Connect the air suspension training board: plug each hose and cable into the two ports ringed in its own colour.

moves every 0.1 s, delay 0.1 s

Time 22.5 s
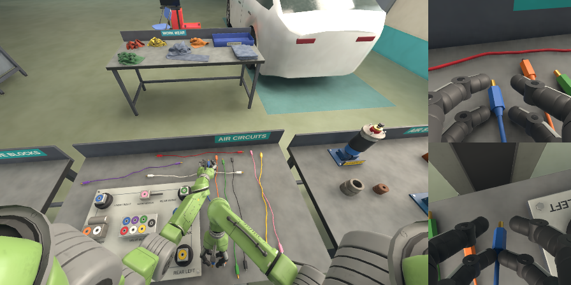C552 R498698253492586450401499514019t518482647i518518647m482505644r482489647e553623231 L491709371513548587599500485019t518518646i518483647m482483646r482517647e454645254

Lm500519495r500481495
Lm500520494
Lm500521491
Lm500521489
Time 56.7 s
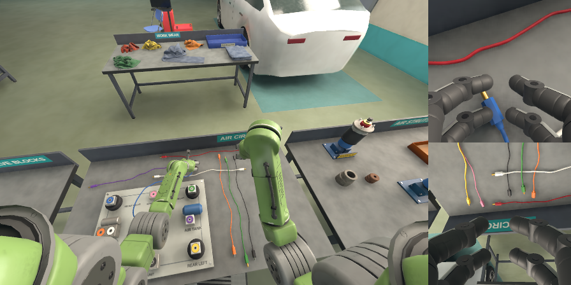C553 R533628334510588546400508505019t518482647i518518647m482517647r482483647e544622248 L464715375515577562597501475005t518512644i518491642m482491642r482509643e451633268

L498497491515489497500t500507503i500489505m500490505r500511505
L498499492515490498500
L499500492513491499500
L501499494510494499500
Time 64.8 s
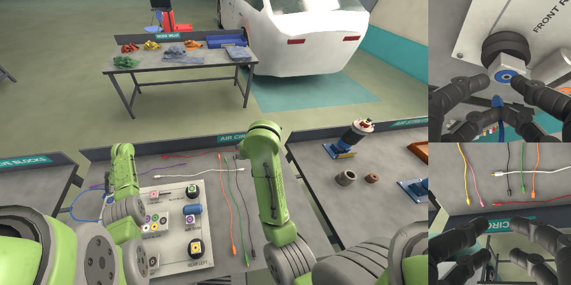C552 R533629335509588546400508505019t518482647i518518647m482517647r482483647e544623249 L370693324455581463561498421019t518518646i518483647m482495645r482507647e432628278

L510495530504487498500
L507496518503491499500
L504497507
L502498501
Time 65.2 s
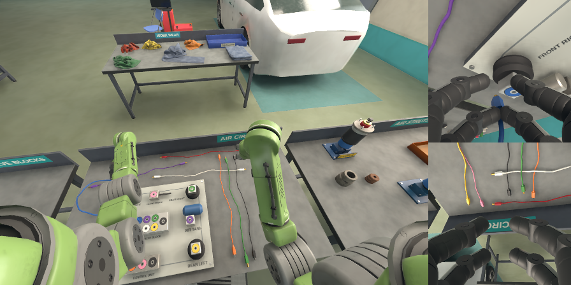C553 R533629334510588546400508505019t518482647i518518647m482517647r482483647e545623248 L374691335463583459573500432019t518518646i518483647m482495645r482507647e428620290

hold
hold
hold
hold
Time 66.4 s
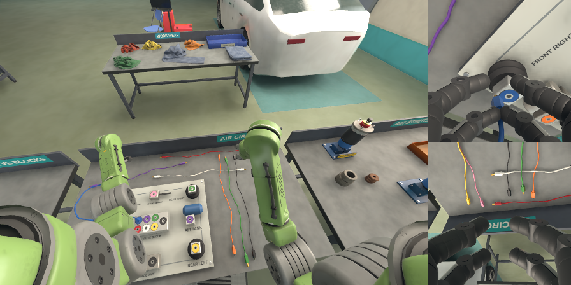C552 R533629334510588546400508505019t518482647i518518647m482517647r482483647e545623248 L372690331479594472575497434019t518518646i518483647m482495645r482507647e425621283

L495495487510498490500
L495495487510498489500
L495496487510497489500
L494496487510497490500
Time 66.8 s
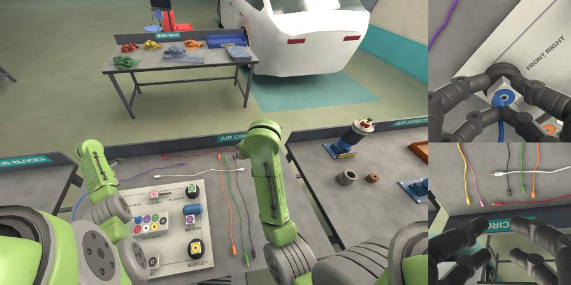C552 R533628335510588546400508505019t518482647i518518647m482517647r482483647e545622249 L370688326494599486576495436019t518518646i518483647m482495645r482507647e423622276

L495497488509498490500
L496497489509498491500
L496497489508498492500
L497497490507498492500
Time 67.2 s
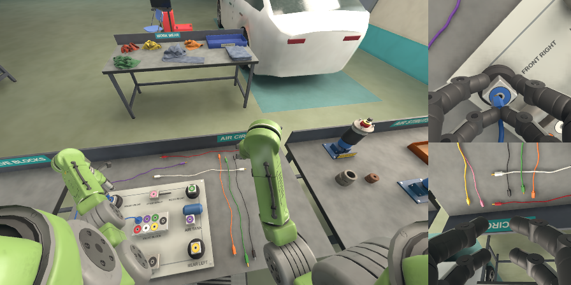C552 R533628335510588546400508505019t518482647i518518647m482517647r482483647e545622249 L369687322509600499578493438019t518518646i518483647m482495645r482507647e420622270

L497497492506498493500
L497498493505498495500
L499498495503499498500
hold
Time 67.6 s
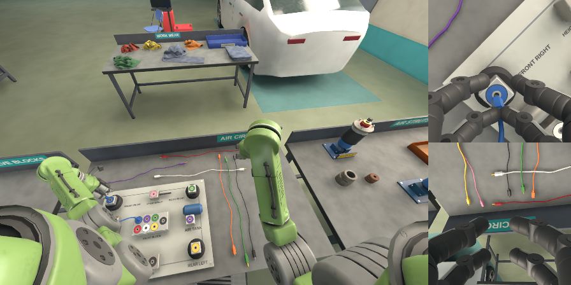C552 R533628335510588546400508505019t518482647i518518647m482517647r482483647e545622249 L367687319517598508579491439019t518518646i518483647m482495645r482507647e417621267

hold
hold
hold
hold
L501501500499500500500
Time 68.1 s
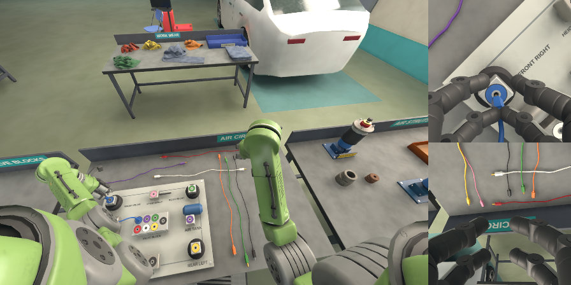C552 R533628335510588546400508505019t518482647i518518647m482517647r482483647e545622249 L367687319517598508579491439019t518518646i518483647m482495645r482507647e417621266

L502503501497501501500
L502504502496501502500
L502504501495500502500
L502504500
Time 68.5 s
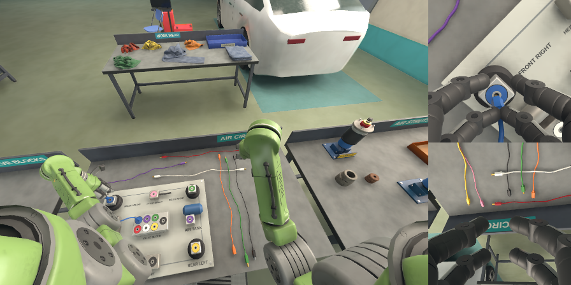C552 R533628335510588546400508505019t518482647i518518647m482517647r482483647e545622249 L368688320516599503578490439019t518518646i518483647m482495645r482507647e417621268

L501503499499500501500
L501503499
L501503499
L501503499
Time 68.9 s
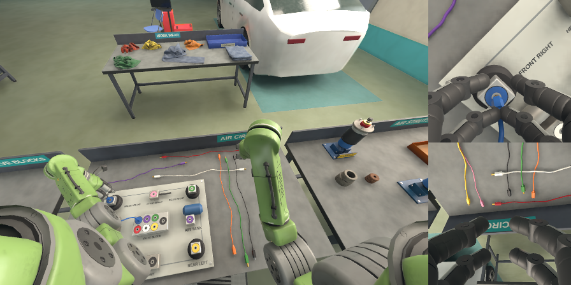C552 R533628335510588546400508505019t518482647i518518647m482517647r482483647e545622249 L368690320515599501579489439019t518518646i518483647m482495645r482507647e417622269

L501505499
L501505499
L502506498m500505497
Lm500507495
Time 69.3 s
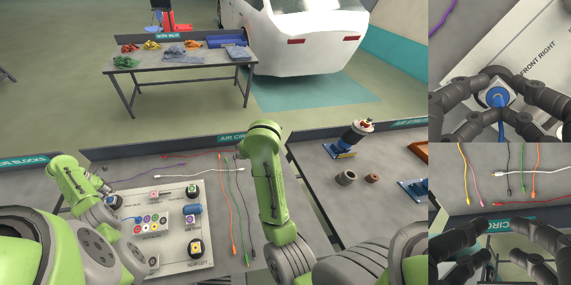C552 R533628335509588546400508505019t518482647i518518647m482517647r482483647e544622249 L367691321514599501579489439019t518518646i518483647m482495645r482507647e416622270

L501499499m500510493
Lm500513492
Lm500517490r500488494
L501497499m500515493r500486494
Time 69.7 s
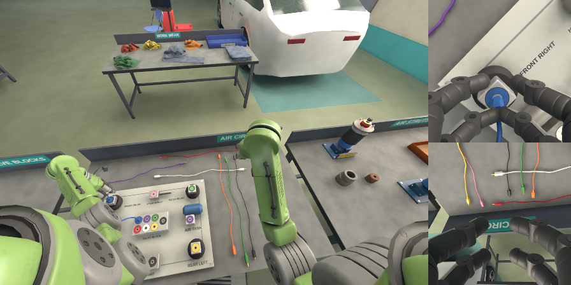C553 R533628335510588546400508505019t518482647i518518647m482517647r482483647e545622249 L368691320515599501579489439019t518518646i518483647m482493644r482505646e417622269

Lm500518492r500485494
Lm500519491r500484493
L502499499m500520490
L502501499m500521489r500483493
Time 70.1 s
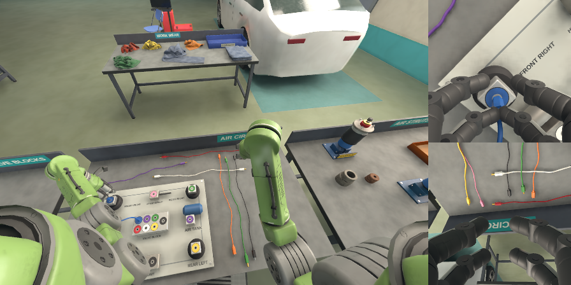C552 R533628335510588546400508505019t518482647i518518647m482517647r482483647e545622249 L368691320515599502579489439019t518518646i518483647m482494645r482506647e417622269

L501502499m500522487
L501504498
Lm500503498
L501503498
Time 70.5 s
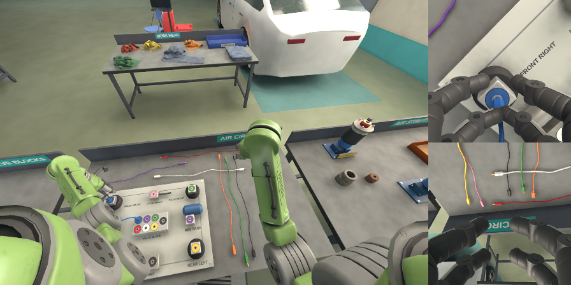C552 R533628335510588546400508505019t518482647i518518647m482517647r482483647e544622249 L368692320515599501579489439019t518518646i518483647m482498643r482507648e416622269

hold
Lm500503499
hold
Lm500504499
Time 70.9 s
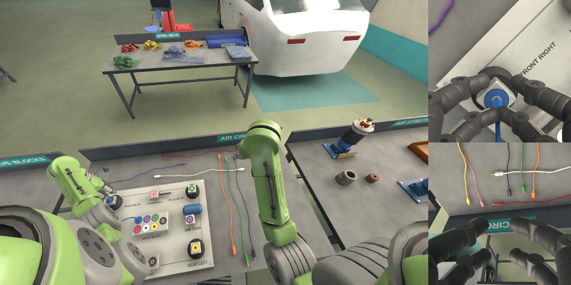C552 R533628335509588546400508505019t518482647i518518647m482517647r482483647e544622249 L368692320515599501579489439019t518518646i518483647m482493644r482504648e416622269

hold
Lt500498501i500502500m500496502r500491495
L501500499499500502500t500500501i500499500m500489502r500514499
L501500500497501504500i500499500m500489502
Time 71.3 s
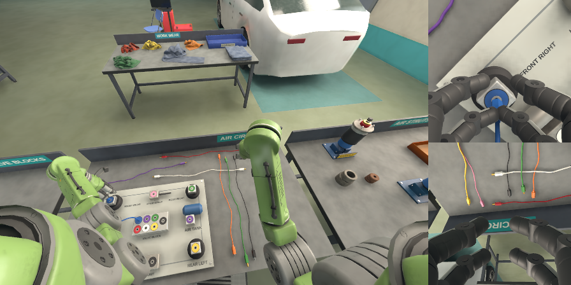C552 R533628335510588546400508505019t518482647i518518647m482517647r482483647e544622249 L368692320515599501579489439018t518517647i518483647m482492645r482504647e416622269

L502501500493501507500t500501500i500499500m500490502r500515500
L503502501490501510500r500508500
L503503501488501513500m500498501r500502500
L503502501487502514500
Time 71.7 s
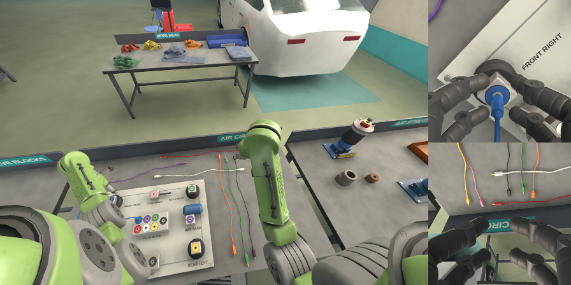C552 R533628335510588546400508505019t518482647i518518647m482517647r482483647e545622249 L368693320503599490579491439020t518518647i518482647m482482647r482518647e419623271

L503502501487502515500m500501500
L503503500486501515500
L503504500487501515500
L502503500488501514500
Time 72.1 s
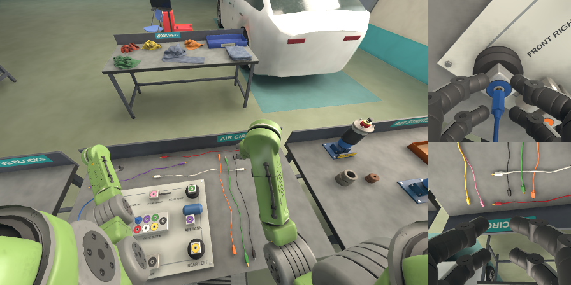C552 R533628335510588546400508505019t518482647i518518647m482517647r482483647e544622249 L368695320482594471579496439020t518518647i518482647m482482647r482518646e423624275

L502502500490500510500
L501500500493500507500
L501500499496500505500
hold
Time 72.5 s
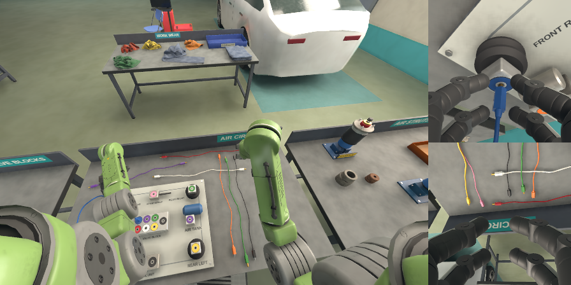C553 R533628334510588546400508505019t518482647i518518647m482517647r482483647e544622248 L368696320469586460579500439020t518518647i518482647m482482647r482518646e426624280

L501499499
hold
hold
L500500498
L498500497
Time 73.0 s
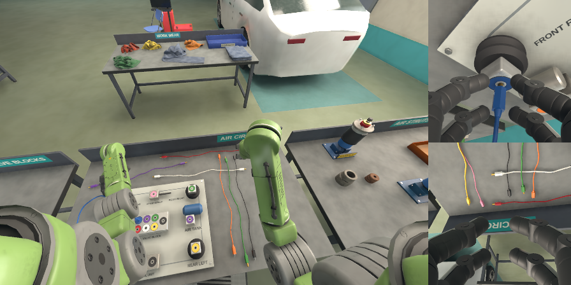C552 R533628335510588546400508505019t518482647i518518647m482517647r482483647e544622249 L368696320468586459579500439020t518518647i518482647m482482647r482518646e426625281

L498500496
L498500496
hold
L500499498
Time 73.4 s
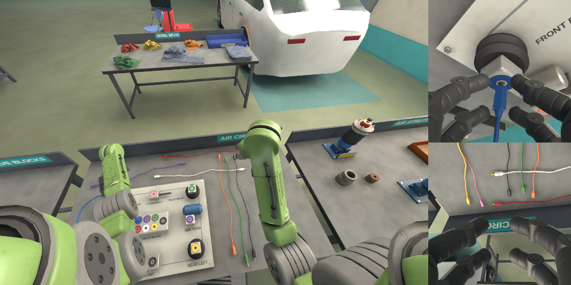C553 R533628334510588546400508505019t518482647i518518647m482517647r482483647e545622249 L367696319468586459579500439020t518518647i518482647m482482647r482518646e426625280

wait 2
Lm500503500r500497500
Lm500515496r500485496
hold
Lr500488497
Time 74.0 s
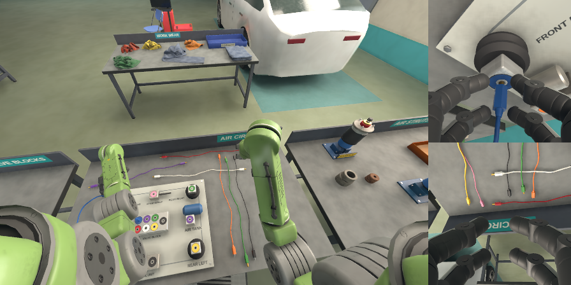C553 R533628335510588546400508505019t518482647i518518647m482517647r482483647e544622249 L367696319468586459579500439020t518518647i518482647m482486646r482514646e426625280

Lm500514495r500486496
Lm500520492r500482494
Lm500521491r500480492
Lm500523488r500478490
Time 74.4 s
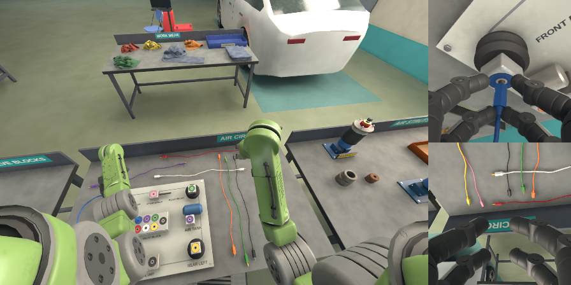C552 R533628335509588546400508505019t518482647i518518647m482517647r482483647e544622249 L367696319468585459579500439020t518518647i518482647m482490646r482509646e425625280

Lr500477487
L500501499m500524487
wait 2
L502502499
L503502498
L503503498
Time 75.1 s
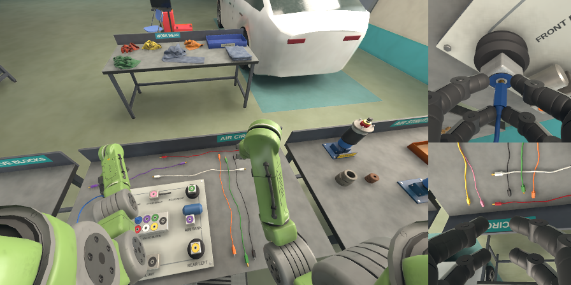C552 R533628335509588546400508505019t518482647i518518647m482517647r482483647e544622249 L367696319468585459579500439020t518518647i518482647m482491646r482509646e425625280

hold
hold
L502506498500500499500m500512494r500489495
L502510498m500517490r500484491
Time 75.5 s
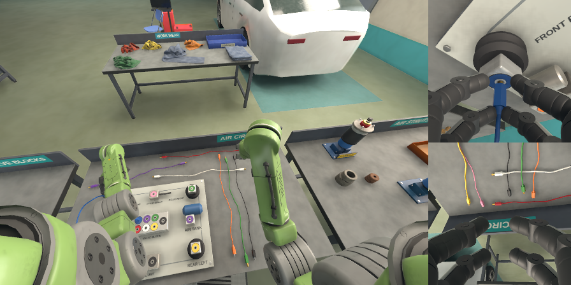C552 R533628335509588546400508505019t518482647i518518647m482517647r482483647e544622249 L367696319468585459579501439020t518518647i518482647m482491646r482509646e426625280

L503516497m500521489r500480489
L503521495501500498500m500523487r500477487
L503523494
L503523495r500478488
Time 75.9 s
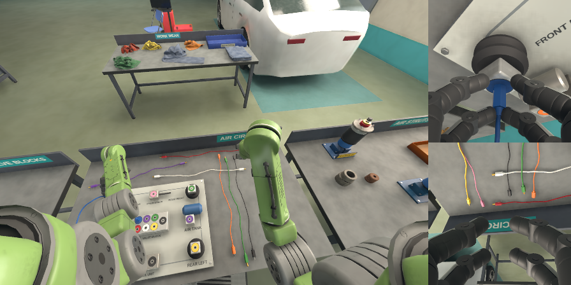C552 R533628335509588546400508505019t518482647i518518647m482517647r482483647e543622249 L366698319467585459579501439020t518518647i518482647m482490645r482509644e425626281

L503523495500500497500
hold
hold
hold
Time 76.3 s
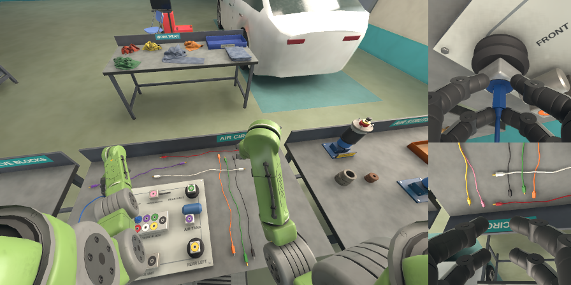C552 R533628335509588547400508505019t518482647i518518647m482517647r482483647e543623250 L366699320466584459579502439020t518518647i518482647m482490644r482509643e424626283

hold
L503516497
L503510498
L502504499
L502500499
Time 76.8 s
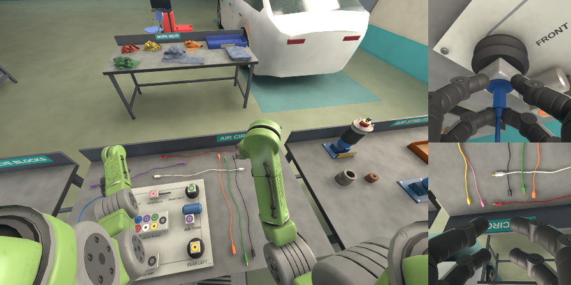C552 R533628335509588547400508505019t518482647i518518647m482517647r482483647e543622250 L366698320467585459579501439020t518518647i518482647m482490644r482509643e425625282

L502500499
L503500499m500509498r500491498
Lm500515497r500485497
Lm500516496r500484496
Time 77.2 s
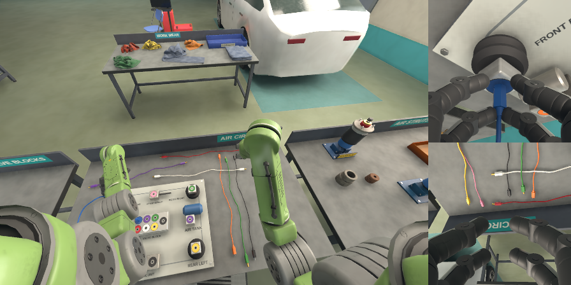C552 R533628335510588546400508505019t518482647i518518647m482517647r482483647e545622249 L367698319469586459579500439020t518518647i518482647m482490645r482509645e426625280

Lm500518495r500482494
Lm500522490r500478489
Lm500523488r500476487
L501503498
Lm500491499r500510499
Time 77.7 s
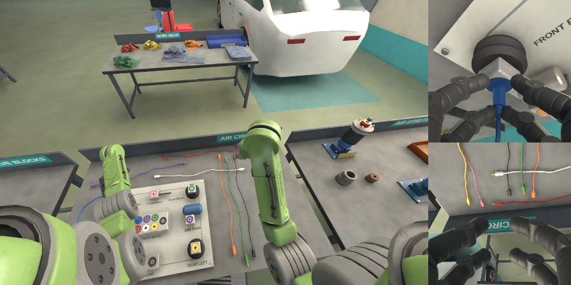C552 R533628335509588546400508505019t518482647i518518647m482517647r482483647e544622249 L367697319469586459579500439020t518518647i518482647m482490647r482509647e426625280

L501504498m500489499r500512499
L502500500m500488500r500514500
L504488504m500490501r500508501
L507472509500501500500m500498501r500501501
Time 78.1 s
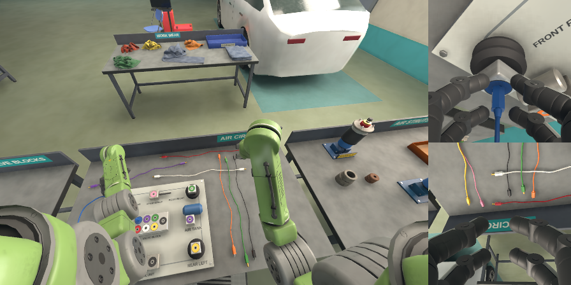C553 R533628335510588546400508505019t518482647i518518647m482517647r482483647e545622249 L368697319469586459579499439020t518518647i518482647m482481646r482520646e426625280

L510455512499502501500m500502500r500497500
L510444512497503502500m500504500
L507441510496505503500
L503443509496509503500
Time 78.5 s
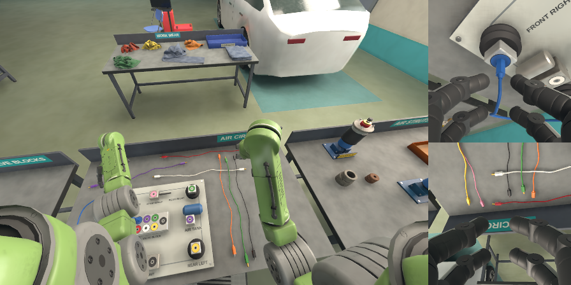C552 R533628334510588546400508505019t518482647i518518647m482517647r482483647e544622249 L371678324466584458577500436020t518518647i518482647m482481646r482518646e428620281

L501447511496515503500e507491502
L500452513497519503500
L499457514497522503500
L498462513498524503500
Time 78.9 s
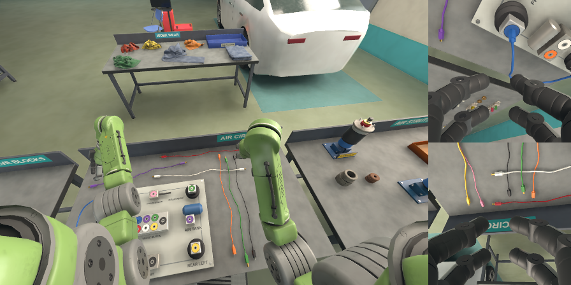C553 R533628334510588546400508505019t518482647i518518647m482517647r482483647e544622249 L371657329453581464560500420020t518518647i518482647m482482646r482518646e431615282

L498467513499524502500
L498474510499519502500
L499482507499513502500
L499490503500508501500
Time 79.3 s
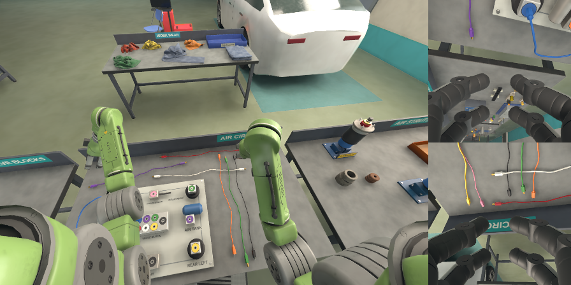C552 R533628335510588546400508505019t518482647i518518647m482517647r482483647e544622249 L370644335442579479533500406020t518518647i518482647m482482646r482518646e434616280

L500496501
hold
hold
hold
hold
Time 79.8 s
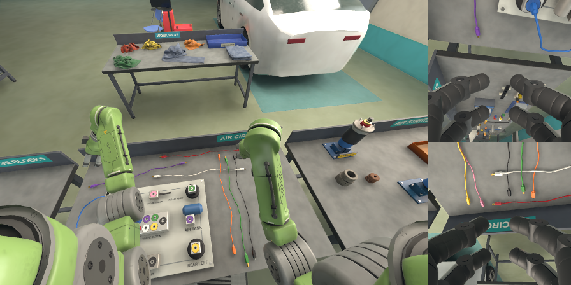C552 R533628335510588546400508505019t518482647i518518647m482517647r482483647e544622249 L369642336441579482529500404020t518518647i518482647m482482646r482518646e434616279

hold
L500500498
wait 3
B502499504
B509496517
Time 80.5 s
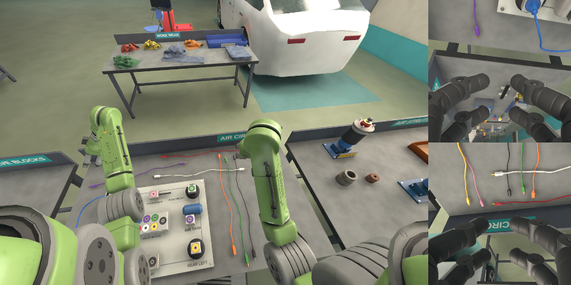C552 R533628335510588546400508505019t518482647i518518647m482517647r482483647e544622249 L369643336441579482529500404020t518518647i518482647m482482646r482518646e434616279

B518493535
B525490548
B526490549
B521492538
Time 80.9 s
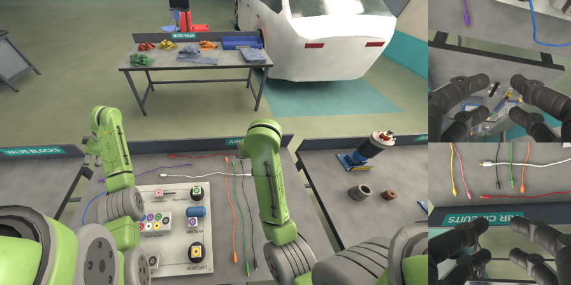C552 R533627335510588547400508505019t518482647i518518647m482517647r482483647e544622248 L369643337441579482529500404020t518518647i518482647m482482646r482518646e435616280

B510496519
hold
hold
hold
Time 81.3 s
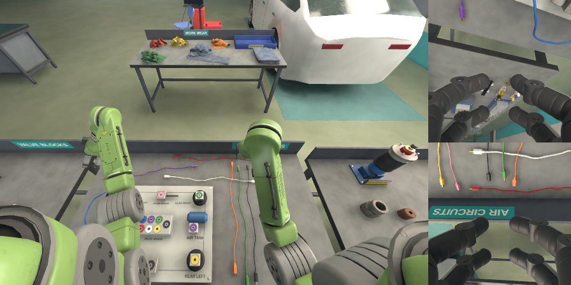C553 R533628333509588546400508505019t518482647i518518647m482517647r482483647e544622246 L369643334441578482529500404020t518518647i518482647m482482646r482518646e434616276

hold
hold
hold
hold
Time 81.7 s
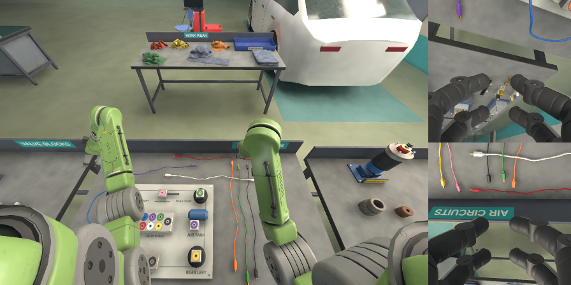C552 R533628335510588546400508505019t518482647i518518647m482517647r482483647e545622250 L369643337441579482529500404020t518518647i518482647m482482646r482518646e434616280

hold
hold
hold
R501500498 L501500498
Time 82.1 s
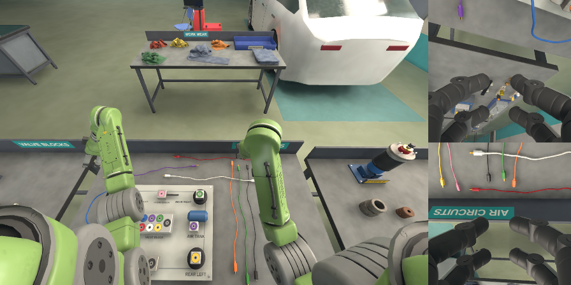C553 R533628334509588546400508505019t518482647i518518647m482517647r482483647e544622248 L369643336441579482529500404020t518518647i518482647m482482646r482518646e434616278

R501505500e500505502 L501505501e500505502
R501512501e500511501 L501511501e500511502
R501518501e500517501 L501517500e500517500
R501522499e500521500 L501521499e500521500
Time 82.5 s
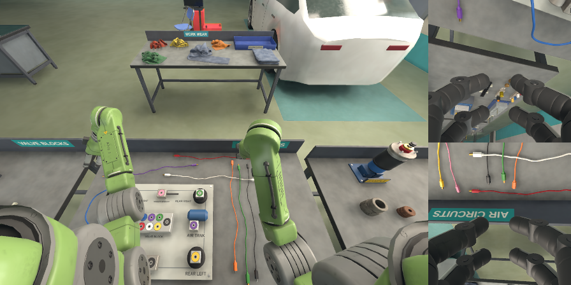C552 R533628335510588546400508505019t518482647i518518647m482517647r482483647e544621249 L369643336441579482529500404020t518518647i518482647m482482646r482518646e434616279

R501526498e500526499 L501526498e500524499
R500526498e500526500 L500525498e500525500
R501524498e500524500 L500524499e500524501
R501522499e500523501 L501522499e500523501
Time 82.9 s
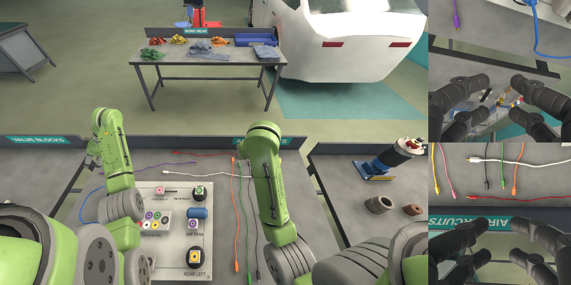C552 R533629335509588546400508505019t518482647i518518647m482517647r482483647e544622248 L369644336441578482529500404020t518518647i518482647m482482646r482518646e434616279

R501521499e500522501 L501521499e500522500
R501522499e500522501 L501521499e500522501
R501521499e500522501 L501520499e500521501
R501521499e500521501 L501520499e500521501
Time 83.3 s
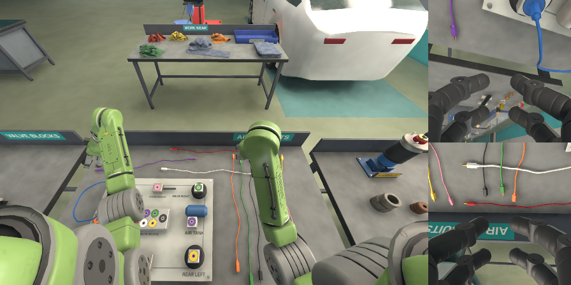C553 R533629335509588546400508505019t518482647i518518647m482517647r482483647e544622248 L369644336441579482529500404020t518518647i518482647m482482646r482518646e434616278

R501520499e500520501 L501519499e500521501
R501521498e500521500 L500520499e500521501
R500521499e500522501 L500521499e500521501
R500521499e500521501 L501521499e500521501
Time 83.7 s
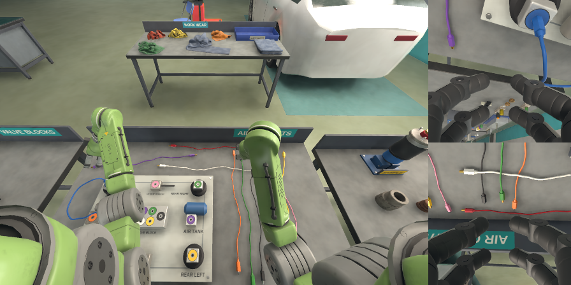C552 R533630335510588546400508505019t518482647i518518647m482517647r482483647e545622248 L369644336441579482529500404020t518518647i518482647m482482646r482518646e434616279

R501520499e500520501 L501519499e500521501
R501517499e500519501 L501517499e500520501
R501513499e499517503 L501513499e499517501
R500507499e499510503 L501507499e500511501
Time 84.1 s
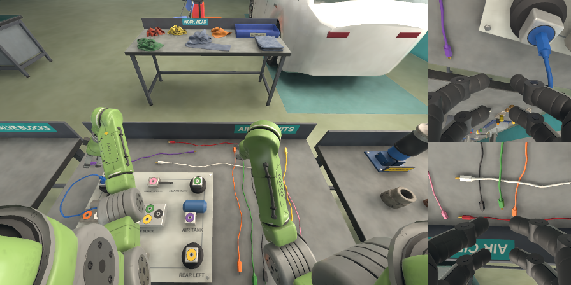C553 R533629335510588546400508505019t518482647i518518647m482517647r482483647e544622248 L369644336441579482529500404020t518518647i518482647m482482646r482518646e434616279

hold
hold
R501500498
hold
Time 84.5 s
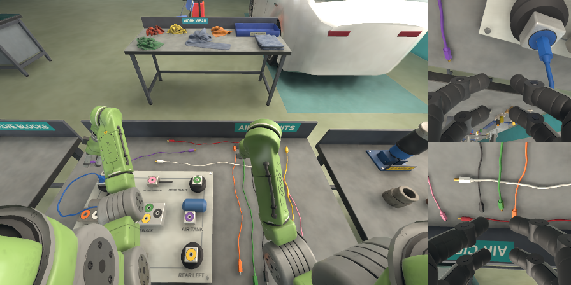C553 R533628335510588546400508505019t518482647i518518647m482517647r482483647e544622249 L369643336441579482529500404020t518518647i518482647m482482646r482518646e434617279

hold
R503501503498497500500 L503497501501505498500
R507503508497492500500 L507495504501512496500
R512505513495486501500 L512492508501520493500
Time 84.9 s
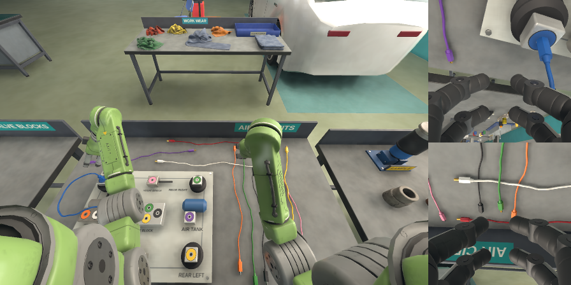C553 R534629336508589545400508502019t518482647i518518647m482517647r482483647e544622249 L370643337441580486524500403020t518518647i518482647m482482646r482518646e434617278

R515507517492482501500 L516489511501527490500
R517507520491480500500 L517487512500530489500
R517507522491480499500 L516487513499531488500
R517507522492479498500 L515488513498531488500
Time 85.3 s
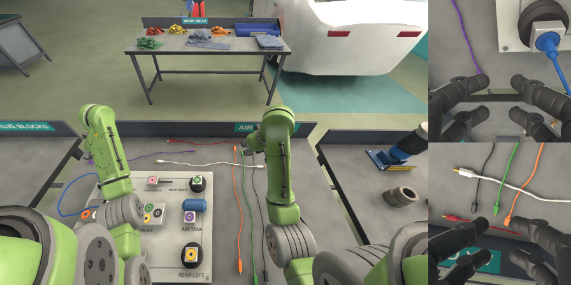C552 R540632343497594535403506475019t518482647i518518647m482517647r482483647e546619258 L377639342452587506486499401020t518518647i518482647m482482646r482518646e435617274

R516507522492479497500 L514487513496531489500
R515507522492479496500 L513488514495532489500
R515507522493480496500 L513488514494531489500
R515507522493480496500 L513489514493531490500
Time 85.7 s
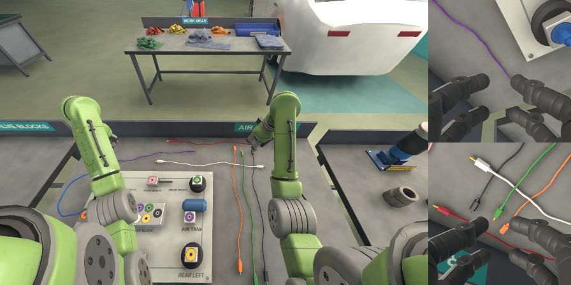C553 R546635352492598521416505446019t518482647i518518647m482517647r482483647e549613271 L383634349472594518443500418020t518518647i518482647m482482646r482518646e432612276

R515507523493479495500 L513489515492531491500
R514507523494479494500 L512489516491531492500
R514507523494479493500 L512489516490531494500
R514507522495479492500 L512489517489531495500
